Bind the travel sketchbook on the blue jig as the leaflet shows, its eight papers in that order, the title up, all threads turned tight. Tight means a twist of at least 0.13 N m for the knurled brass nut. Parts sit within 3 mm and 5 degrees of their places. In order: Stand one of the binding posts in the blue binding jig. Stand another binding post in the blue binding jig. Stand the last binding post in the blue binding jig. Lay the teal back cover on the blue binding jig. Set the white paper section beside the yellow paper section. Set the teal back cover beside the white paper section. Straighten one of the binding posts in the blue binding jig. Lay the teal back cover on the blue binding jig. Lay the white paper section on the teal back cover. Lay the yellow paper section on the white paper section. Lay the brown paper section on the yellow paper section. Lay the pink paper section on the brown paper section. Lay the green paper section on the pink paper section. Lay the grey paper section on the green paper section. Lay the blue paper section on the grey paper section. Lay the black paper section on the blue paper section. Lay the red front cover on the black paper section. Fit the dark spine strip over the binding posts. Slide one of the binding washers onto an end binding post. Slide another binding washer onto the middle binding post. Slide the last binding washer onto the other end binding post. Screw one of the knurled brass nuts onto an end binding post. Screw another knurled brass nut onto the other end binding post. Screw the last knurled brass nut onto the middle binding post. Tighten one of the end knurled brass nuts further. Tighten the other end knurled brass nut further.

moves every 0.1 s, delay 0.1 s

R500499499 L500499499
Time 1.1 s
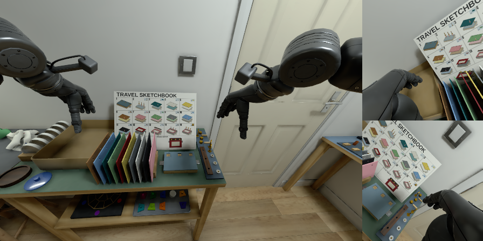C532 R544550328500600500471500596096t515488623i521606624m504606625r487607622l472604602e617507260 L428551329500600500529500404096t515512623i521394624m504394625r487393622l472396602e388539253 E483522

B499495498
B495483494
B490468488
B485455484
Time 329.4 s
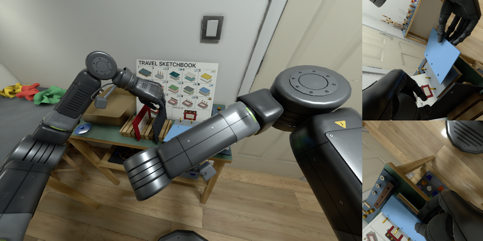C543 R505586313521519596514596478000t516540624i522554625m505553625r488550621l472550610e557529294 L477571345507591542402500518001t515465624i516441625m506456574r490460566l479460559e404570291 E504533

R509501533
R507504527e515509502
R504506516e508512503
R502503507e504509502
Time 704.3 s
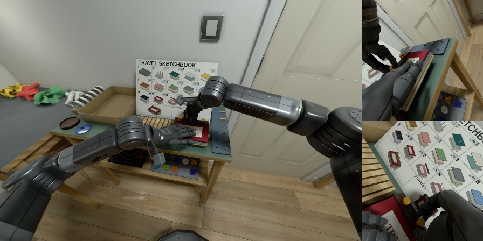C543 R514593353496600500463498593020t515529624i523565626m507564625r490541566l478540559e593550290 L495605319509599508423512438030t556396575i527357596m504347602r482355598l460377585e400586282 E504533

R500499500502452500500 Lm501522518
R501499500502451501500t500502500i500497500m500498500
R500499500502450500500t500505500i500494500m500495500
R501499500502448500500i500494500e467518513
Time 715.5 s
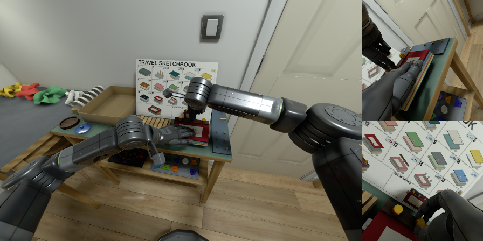C543 R514593353496600501530501595011t515533624i524559625m505559625r491540559l479539554e581550295 L495604318509599508423512438030t556396575i527357596m504346602r482355598l460377585e400586282 E504533

R501498499499522500500t500499500i500502500m500502500 Lm500521518
R501499499501478499500i500503500m500502500l500500501e520490496
R503499499502447499500t501498500i500503500m500502500
R503499499503439500500m500502500
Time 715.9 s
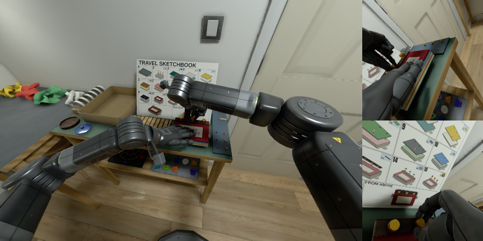C543 R514593353496600501561502580015t515531624i524561625m505561625r491540561l479539555e572547297 L495605319509599508422512438030t556396575i527357596m505346601r482355598l460377585e401586282 E504533

R501499499503437500500
R500500499503436500500 Lm501521517
R500499499503440500500i500501500m500501500r500500502l500500502
R501499500503444500500i499501500r500500503l500500503
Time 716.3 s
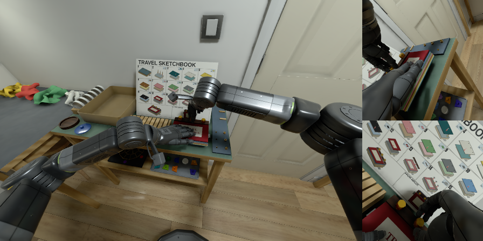C543 R514593353497600500486499599018t515530624i524563625m506563625r491540561l479539555e590549291 L495604318509599508423512438030t556396575i527357596m504347602r482355598l460377585e400586282 E504533

R501498500503448501500t500499500m501501500r500501503
R500499500502450501500r500500502l500500502
R500499500502451501500t500501500i500499500m501499500r499500503l500500502
R500499500503449500500t500504500i500495500m500496500 Lm501521518
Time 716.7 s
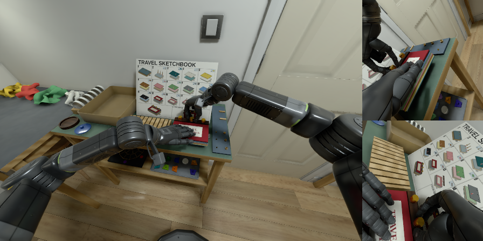C543 R514593353496600500426497567020t515529624i524564625m506564625r491541564l479539558e595554289 L495604319509599508423512438030t556396575i527357596m504347602r482355598l460377585e400586282 E504533

R500499500503448500500
Rt500504500i500499500m500495500e475511509
R500500499500503500500t500504500m500501500
R501500499499537500500t500503499i500497499m500499499r500500499 Lm500521518
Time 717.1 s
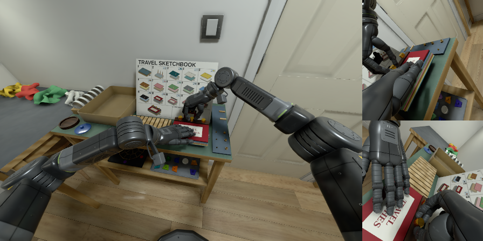C543 R514593353496600500401496512014t515532624i524562626m506560625r490540566l478539560e586559292 L495604318509599508423512438030t556396575i527357596m505347602r482355598l460377585e400586282 E504533

R502499498498550500500t500507498i499494499m500497499r500500497l501500498
R500499499498551501500t501510497i499492498m499493498
R500500499498551501500t502511497r500500497l501500497e506502497
R500499499498553501500t503511497i499492498m500493497r500500497e492518502 Lm500521519
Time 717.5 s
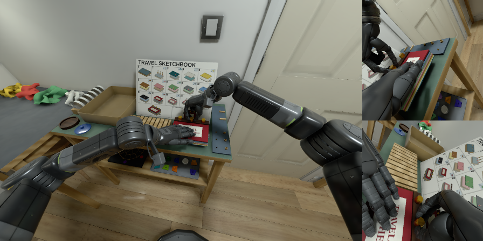C543 R514593353496600500421497561012t514534624i524561626m506561625r490540564l479539558e594558289 L495605318508599508423512438030t556396575i527357596m504347602r482355598l460377585e400586282 E504533

R500499499498556501500l501500497e480521507
R500499500498560501500r500500497
R499499500498562500500t501507498i499496499m499497499r500500499l500500499
R499499500497563500500t500501500i499500500m499500500r500500501l500500501 Lm500521518
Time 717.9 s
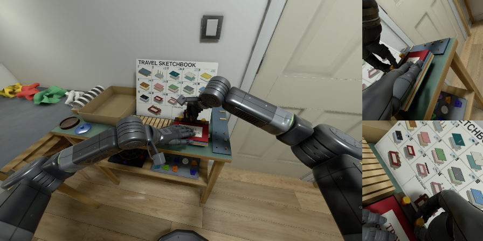C543 R514593353495600500481499598011t515534624i525560626m507559625r490540561l479539555e589563291 L495604318509599508423512438030t556396575i527357596m504347602r482355598l460377585e400586282 E504533

R500499500498553500500t500499500i500501500m499501500e457488514 Lm500520518
R500499500499531499500t500499500i500502500m500502500
R501499499499512499500t500498500i500503500m500502500l500500501 Lm500520517
Ri500503500m500503500 Lm500521518
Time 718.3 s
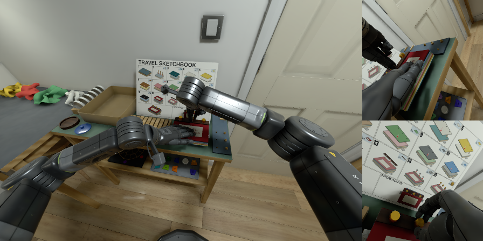C543 R514593353496600502546501589015t514532625i524562626m506561625r490540562l479539556e575560296 L495605318509599508423512438030t556396575i527357596m504346602r482355598l460377585e400586282 E504533

Rt501498500i500503500
Rm500502500
R501499500500497500500r500500502l501500501
R501500500501479500500l500500502
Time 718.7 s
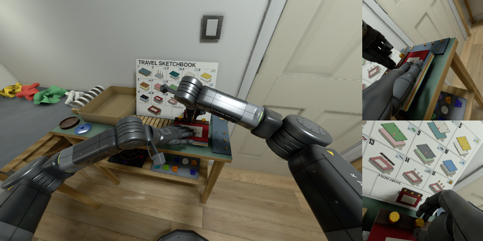C543 R514593353496600501547501588020t514530624i524565626m506564625r490540562l478539557e574560296 L495605319509599508423512438030t556396575i527357596m504347602r482355598l460377585e400586282 E504533

R501500500502458500500r500500502
R502500499502442500500i499499499r500500502l500500502e546504485 Lm500521517
R502499499503438500500
R501499499503439500500
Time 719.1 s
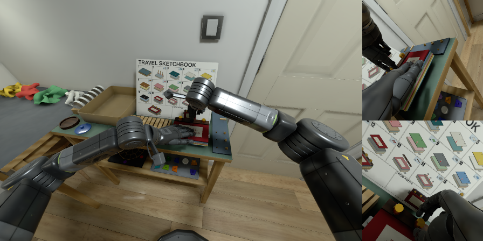C543 R514593353496600500505500600020t515530624i524565626m506564625r490540565l478539559e584561293 L495605319509599508423512438030t556396575i527357596m504347602r482355598l460377585e400586282 E504533

R500499500503442500500e522502490
R500498501503445500500 Lm501521518
R501498501503446500500
R501499500502447501500t500504500i500498500m501496500
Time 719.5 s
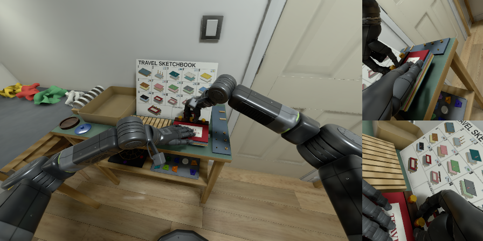C543 R514593353497600500435498576020t515530624i523564625m506564625r490540566l478539559e593562289 L495605319509599508423512438030t556396575i527357596m504347602r482355598l460377585e400586282 E504533

R500499500502446501500t500505500i500496500m501495500
R500499500502449500500t500505500m500495500
R500500499501480500500t500505500i500501500m499500500
R500500499500519500500t501504498i500499499m500499499e515498494
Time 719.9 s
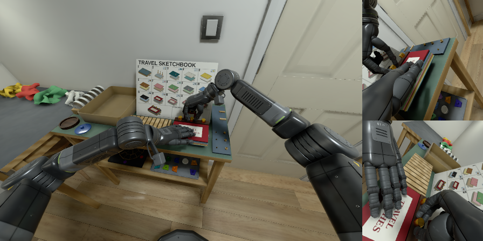C543 R514593353496600500402496517014t515533625i524562625m507560625r490540566l478539559e586564292 L495605319509599508423512438030t556396575i527357596m504347602r482355598l460377585e400586282 E504533

R502500498499546500500t501509497i499497499m500497498r500501498l501500498
R501499498499552501500t502512495i499493498m500493497r500500497 Lm499522519
R500499499498553501500t502511497l501500497e514497494
R499499500498554501500r500500497
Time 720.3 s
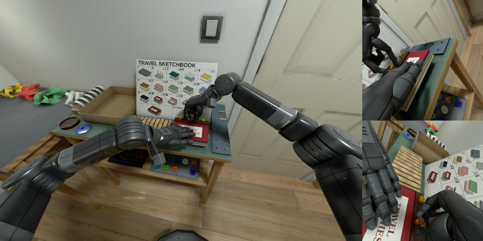C543 R514593353497600501415497553012t514535624i523563625m506561625r490540564l479539558e592562290 L495605319508599508423512438030t556396575i527357596m504347602r482355598l460377585e400586282 E504533

R499499500498555501500r500500497l501500498
R499498500498557501500m500495498l500500498
R499498500497560501500r500500497l500500498
R499499500497562501500e458491517
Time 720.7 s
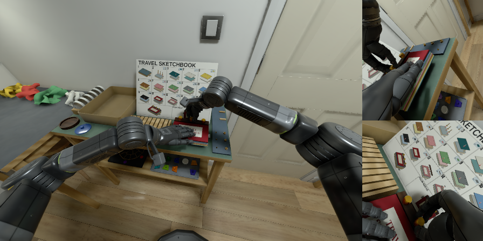C543 R514593353496600501471498596011t515535624i524562625m506560625r490540561l479539555e591561291 L495605319509599508423512438030t556396575i527357596m504347602r482355598l460377585e400586282 E504533

R499499500497564500500t501509497i499496499m500496499l500500498 Lm501521519
R499499500497564500500t501504499i500499500m500499500r500500501l501500500e446477515
R500499500497559500500t501500500i500501500m500501500l500500501e449469511 Lm501522519
R501498500499522499500t501499500i500502500m500501500 Lm501521518
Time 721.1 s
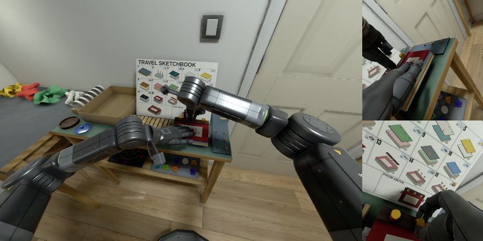C543 R514593353495600500549502587012t514534624i524562625m506560625r490540559l479539553e574557296 L495604319509599508423512438030t556396575i527357596m504346602r482355598l460377585e400586282 E504533

R501499500501479499500t501499500i500503500m500502500e520489496
R503499499502448499500t501499500i500503500m500502500 Lm500521518
R503499499502438500500i500501500m500502500
R502500498502437500500i500498500e551506484 Lm500521518
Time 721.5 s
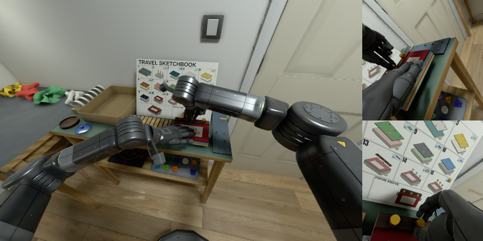C543 R514593353496600501545501589017t514531625i524564625m506562625r490540560l478539555e577550296 L495604319509599508423512438030t556396575i527357596m505347602r482355598l460377585e400586282 E504533

R501500499502437500500i500498500
R501499500503440500500
R500498500503445500500t500498500r500500501l501500501
R500499500502449501500m500501500r500500502
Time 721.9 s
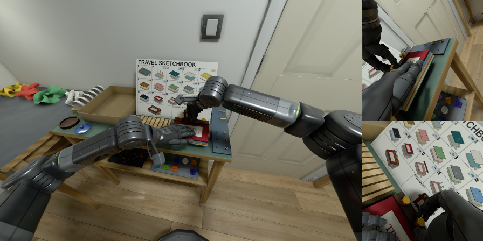C543 R514593352497600500466499594017t515531625i524563625m506563625r490540560l478539555e593553290 L495604318509599508423512438030t556396575i527357596m504347602r482355598l460377585e400586282 E504533

R501499500502450501500l500500501
R501500501502450501500t500503500m500498500r500501505l500500504
R501499501503448500500t500506500i500497500m500495500
R500500500502447500500
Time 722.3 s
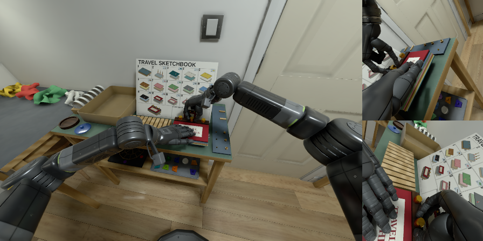C543 R514593353496600500415496553019t515530625i524563625m506564625r491540563l479539556e594558289 L495604318509599509423512438030t556396575i527357596m504347602r482355598l460377585e400586282 E504533

R500499499502470500500t500505500i500501500m500495500e480500508 Lm500521517
R500500499500508500500t501504499i500499500m500499499
R501499499499539500500t501509497i499497499m500498499r500500498l500500499
R501500498498549501500t501510497i499495499m500497498r499500497l501500497
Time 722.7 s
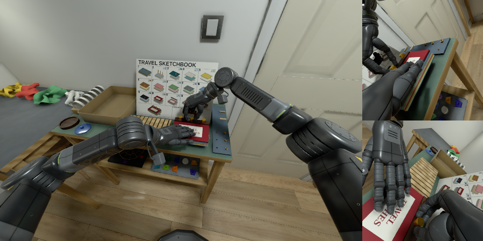C543 R514593353496600501402496518013t515533625i524563625m506560626r491541566l479539559e588559292 L495605318509599508423512438030t556396575i527357596m505347602r482355598l460377585e400586281 E504533

R500499499498549501500t501510497i499494499m500495498 Lm500521518
R499499499498549501500t501511496i499494498m499494497r500500497
R499499500498550500500i499493498r500500497l500500498
R499499499498552501500t502511496i499494498l500500498
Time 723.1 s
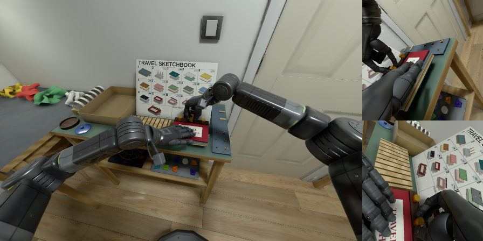C543 R514593353496600500432497573011t514535624i524562626m506560625r490541563l479539557e595556289 L495605319509599508423512438030t556396575i527357596m504347602r482355598l460377585e400586282 E504533

R499499500498557501500m500495498r500500497l500500498
R499499500498560501500l500501498 Lm501521518
R499498500497563500500e454491517
R500498500497563500500t502508498i499496499m500497499r500500499
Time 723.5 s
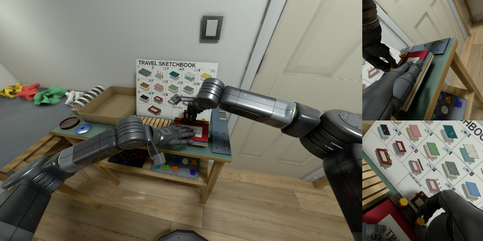C543 R514593353495600501497499600011t514535624i524562625m506559624r490540559l479540554e588552292 L495605319509599508423512438030t556396575i527357596m504347602r482355598l460377585e400586282 E504533

R500498500497564500500t500502500i500499500m500499500r500500501l500499501e442493514
R500499500498550500500t500500499i500501500m500501500e453488509
R500499500499509500500t501500500i500502500m500502500
R501499500501467500500t501499500i500503500m500502500 Lm500521519
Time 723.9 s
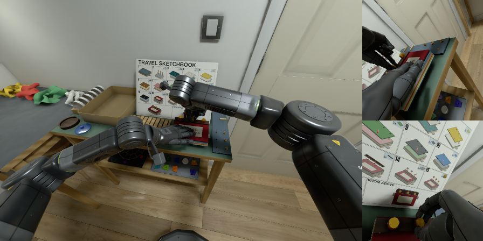C543 R514593353496600501568502573013t513533624i524562625m506560625r490540560l478539554e569549297 L495604319509599508423512438030t556396575i527357596m505346601r482355598l460377585e400586282 E504533

R503499499502443500500t501499500i500503500m500502500
R503499498503438499500i500501500m500502500
R501500499502436499500m500501500
R500500499502437499500t500499500e540509484
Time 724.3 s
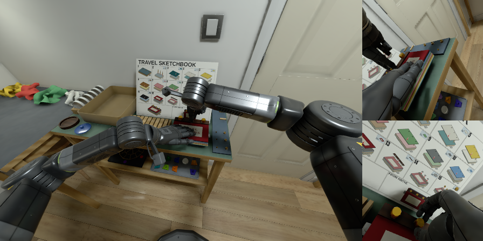C543 R514593353496600501520500598018t514531624i524565625m506563625r490540560l478539554e583549294 L495604318509599508423512438030t556396575i527357596m504346602r482355598l460377585e400586282 E504533

R501499500502443500500t501498500m500501500r500500502l501500502 Lm501521518
R501499500503446501500r500499503l501499502
R501499500502449501500l501499502
R501499501502451501500m500501500r500500502l500500502
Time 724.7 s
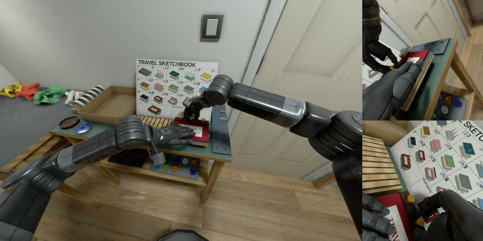C543 R514593352497600500446498584019t514530624i524564625m506564625r490540562l479539556e595552289 L495604318509599508423512438030t556396575i527357596m504347602r482355598l460377585e400586282 E504533

R500499501502452501500t500499500i500501500r500500502l500500502
R500500500502449500500
R500499500503448500500r500500502l500500502e464513513
R499499499502461500500m500501500 Lm500520517
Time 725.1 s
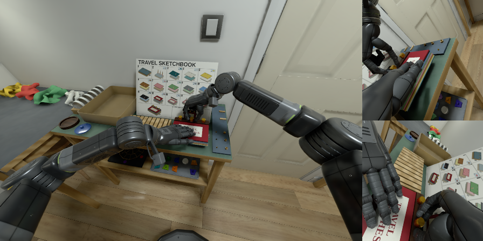C543 R514593353496600500406496535021t514529624i524565625m506565625r490540564l479538558e591558291 L495604318509599509423512438030t556396575i527357596m504347602r482355598l460377585e400586282 E504533

R499500499501480501500l500501501
R501500499
Lm500521517
hold
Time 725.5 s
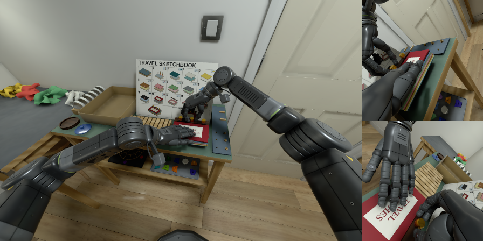C543 R514593353495600500400495501022t514529624i524565625m506565625r490540566l478539559e583561294 L495605319509599508423512438030t556396575i527357596m504346602r482355598l460377585e400586282 E504533

hold
Rt501501500i500499500m500499500
Rt501505500i500496500m500496500 Lm500521518
Lm500522518
Rt500504500i500495500m500496500
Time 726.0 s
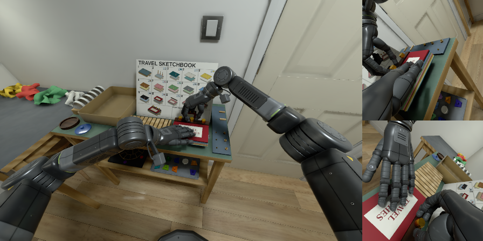C543 R514593353495600501400495501019t515530624i524564625m506564625r490540566l478539560e583561294 L495605319509599508423512438030t556396575i527357596m504347602r482355598l460377585e400586282 E504533

Rt500501500i500495500m500496500
Rt499500500i500499500m501500500 Lm501522519
Rt501508498i499498499m500498499l500500499
Rt502517494i498494497m500494497r500500498l501500497
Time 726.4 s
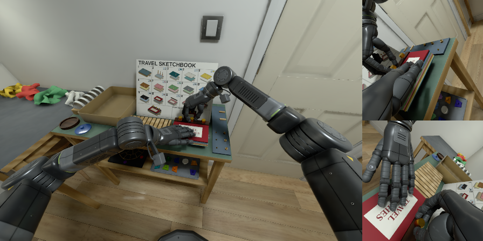C543 R514593353495600501400495501014t515532625i524560626m506561625r490540566l478539560e583561294 L495605319509599508423512438030t556396575i527357596m504347602r482355598l460377585e400586282 E504533

R501499499500501500500t503523491i498490496m499490495r500500497 Lm500521519
R501499500500516499500
R500499500499535500500i498489496m500489495r500500497l501500498
R500498499498548500500t502519493m500490496r500500497l500500498 Lm500521518
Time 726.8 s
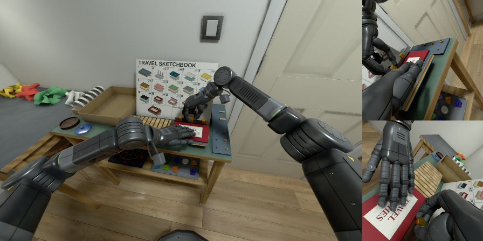C543 R514593353496600501400496507010t516536623i524561625m506561625r490540563l479539557e585561293 L495605319509599508423512438030t556396575i527357596m504346602r482355598l460377585e400586282 E504533

R500498499498551501500l500500498 Lm500520517
R499499499498551501500r500500497l500500498
R499499500498552501500 Lm501521517
R500499500498552501500r500501497l500501498 Lm501521518
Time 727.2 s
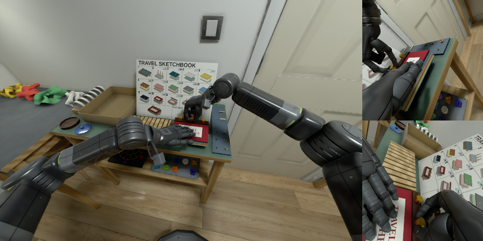C543 R514593353497600501424497565010t516535624i524560625m506560625r491540560l479539554e594558289 L495605319509599508423512438030t556396575i527357596m504347602r482355598l460377585e400586282 E504533

R500499500498555501500
R500499501498559501500
R499498501498562501500r499501499l500501499
R500498501497563501500
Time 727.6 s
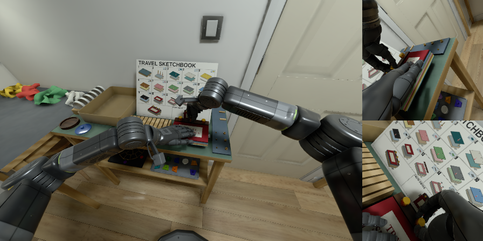C543 R514594353496600500484499599010t516535624i524560625m506560624r491540557l479540552e590555292 L495605319509599508423512438030t556396575i527357596m504346602r482355598l460377585e400586282 E504533

R500499501497563501500e446493515
R500499501497563500500t501521492r500502499l500501499e443480512
R501498500498549499500e454476507
R501498500499528499500
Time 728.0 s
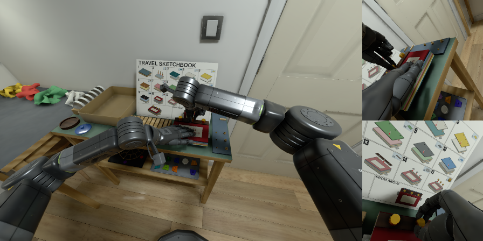C543 R513593353495600501561502579010t515534624i524559625m506560624r490541557l478541551e571552297 L495605319509599508423512438030t556396575i527357596m505346602r482355598l460377585e400586282 E504533

hold
hold
Lm499522519
Rt502515495i499493498m500494498
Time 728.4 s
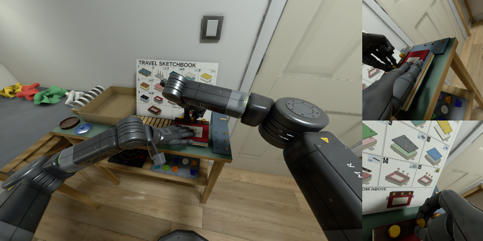C543 R514593353496600501578502562010t515534624i524559625m506560624r490543556l478542551e564548298 L495605319509599508423512438030t556396575i527357596m505346602r482355598l460377585e400586282 E504533

Rt500504499i500498500m500498500e501495500
R502499500500500501500t500499500i500501500m500501500
Rt500499500i500501500e500491500
R501499500500495501500t500502499i500500499m500500499
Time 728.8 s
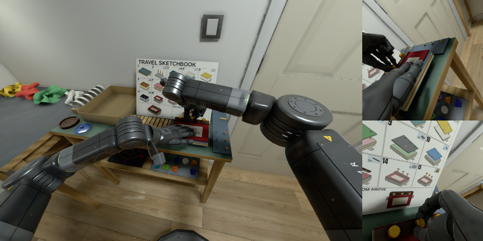C543 R514593353496600501578502562014t515532624i524560625m506561625r490543556l478542551e565546298 L495604318509599508423512438030t556396575i527357596m504346602r482355598l460377585e400586282 E504533

R501499500501475500500t500502500i499500500e523491496
R501500499501454500500t500499499i500503500m500503500
R502499498502440499500t500498499m500504500
R502499498503437499500i500502500e555504486
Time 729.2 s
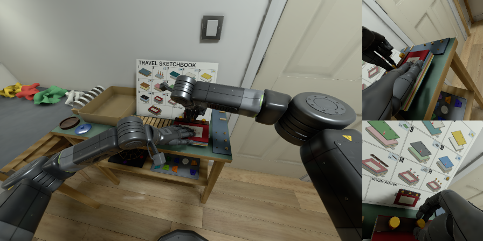C543 R514593353496600500550502587017t515531624i523562625m506562624r490543556l478542551e572544296 L495605319509599508422512438030t556396575i527357596m504347602r482355598l460377585e400586282 E504533

R501499498503437500500m500501500
R501499499503438500500t500499500m500499500r500500501l500500501
R501499500503443501500t500499501i500501501m500500501r500500503l500498504e530507487 Lm501522518
R501499500503448501500r500499503l500499503
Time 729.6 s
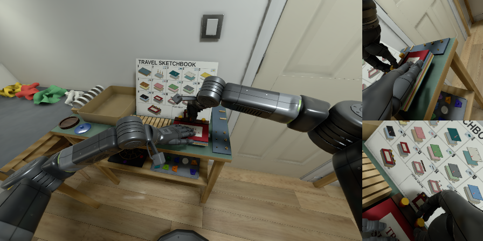C543 R514593353497600500472499596019t515529623i523563625m506564624r490543557l478542551e591546291 L495604318509599508423512438030t556396575i527357596m504347602r482355598l460377585e400586282 E504533

R500498500502451501500i500501500r500498506l501498505
R500500500502453500500i500501500r500499504l500500503
R500500501502453500500r500500504l500500503
R500499500503451500500r500500502l500500502e479528510
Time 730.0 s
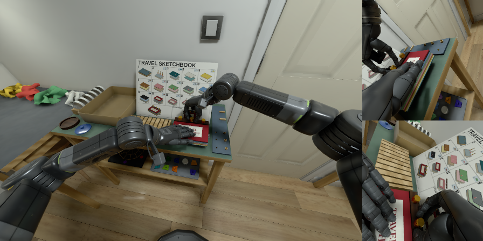C543 R514593353496600500420497561021t515529624i523565625m506565625r490541562l478540557e595551289 L495605319509599508423512438030t556396575i527357596m504347602r482355598l460377585e400586282 E504533

R500499500503447500500r500500502
R500500499502456500500m500501500r500500502
R500500499501474500500r500500502l501500501
Rr500499501
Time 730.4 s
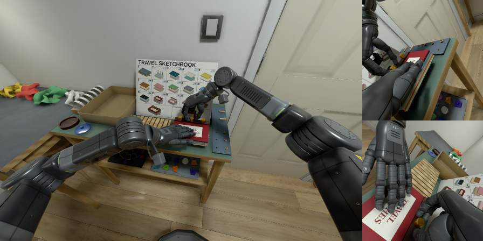C543 R514593353495600500400495505022t515529624i524565626m506565625r490541565l478540558e586558293 L495604318509599508423512438030t556396575i527357596m505347602r482355598l460377585e400586282 E504533

R501499499r500499501 Lm500521518
Rl500499501
Rt500503500i500496500m500497500
Rt500505500i500494500m500495500
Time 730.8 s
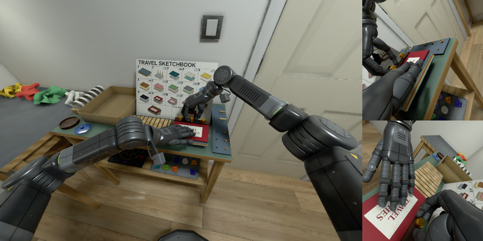C543 R514593353496600500400496501022t515529624i524565626m506566625r490540566l479539559e584558294 L495605318509599508423512438030t556396575i527357596m504347602r482355598l460377585e400586282 E504533

Rt500505500i500494500m500495500
Rt500505500i500494500m500495500
Rt500500499i500499500m500495500
Rt501506498i499496498m500498498
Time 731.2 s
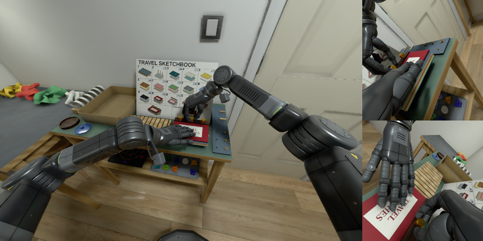C543 R514593353496600501400496502013t515532625i524560626m506561626r490540566l478539560e584558294 L495605318509599508423512438030t556396575i527357596m504347602r482355598l460377585e400586282 E504533

Rt502515495i498492497m500495497r500500497l500500498
Rt502518494i498491496m500494496l501500497
R501499500500503500500i499491497r500500497
R501499500500520500500t501515495r500500497l501501497
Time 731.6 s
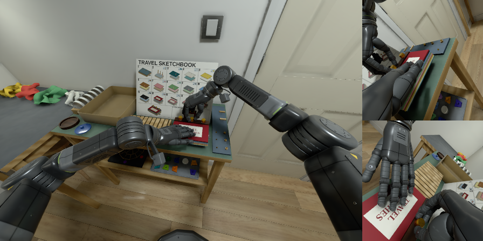C543 R514593353496600500400496502011t515534624i524560626m506560625r490540564l479539558e584558293 L495605318509599508423512438030t556396575i527357596m504347602r482355598l460377585e400586282 E504533

R501499500499538500500t501516495i498490497m500493497r500500497
R501499499498550501500r500500497l501500498 Lm500521519
R501499499498550501500t502517494r500500497l500500498
R500499499498549501500t503520493i498488496m499491496l500500498
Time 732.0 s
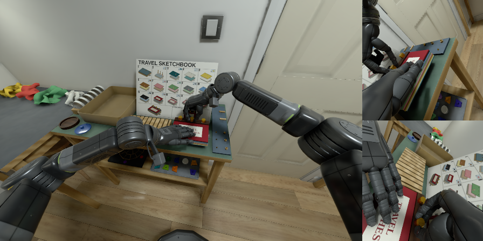C543 R514593353496600501412496548011t514534624i524560626m506560625r490540560l479540555e592557290 L495605319509599508423512438030t556396575i527357596m504346602r482355598l460377585e400586282 E504533

R500499499498549501500t503521492i498487495m499490496r500501497l500500498 Lm501520518
R500499500498551501500l500501498 Lm501521518
R500499500498554501500
R500499500498558501500t504521492r499501499
